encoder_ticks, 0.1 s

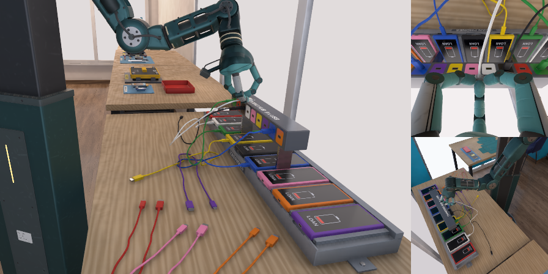R joints 73 27 86 -34 -102 -76, 185 -502 194, 19 -34 -92, 98 4 19, 8, tips 0 -17 137, 15 9 137, 2 -1 131. Torso joints 826. Base. Camera -693 -624 412, 90 25 -36, 28 -96 4
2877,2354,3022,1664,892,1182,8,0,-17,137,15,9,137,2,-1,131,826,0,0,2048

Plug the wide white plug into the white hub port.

2874,2372,2988,1666,906,1195,0,0,-9,131,5,4,130,0,0,131,826,0,0,2048
